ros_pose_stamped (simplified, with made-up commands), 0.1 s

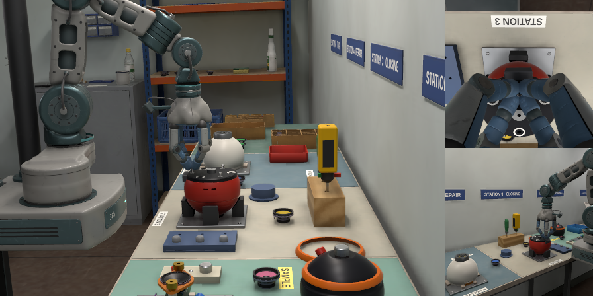R 311 223 140, 0 0 -100, 70 71 0, 4, tips 0 -11 157, 12 0 157, 0 12 157, -11 0 157. Base. Camera 508 -1192 467, -8 98 -20, 100 8 -4
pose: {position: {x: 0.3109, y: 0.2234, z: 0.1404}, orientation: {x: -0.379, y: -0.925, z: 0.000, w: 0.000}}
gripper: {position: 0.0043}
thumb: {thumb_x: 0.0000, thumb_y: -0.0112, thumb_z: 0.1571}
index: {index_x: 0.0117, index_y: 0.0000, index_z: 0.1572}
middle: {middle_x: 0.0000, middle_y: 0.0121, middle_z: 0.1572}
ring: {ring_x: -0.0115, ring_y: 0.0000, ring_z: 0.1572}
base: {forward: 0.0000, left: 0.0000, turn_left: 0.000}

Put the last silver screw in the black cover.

pose: {position: {x: 0.3109, y: 0.2235, z: 0.1353}, orientation: {x: -0.379, y: -0.925, z: 0.000, w: 0.000}}
gripper: {position: 0.0000}
thumb: {thumb_x: 0.0000, thumb_y: -0.0059, thumb_z: 0.1544}
index: {index_x: 0.0027, index_y: 0.0000, index_z: 0.1525}
middle: {middle_x: 0.0000, middle_y: 0.0032, middle_z: 0.1525}
ring: {ring_x: -0.0026, ring_y: 0.0000, ring_z: 0.1525}
base: {forward: 0.0001, left: 0.0000, turn_left: 0.000}
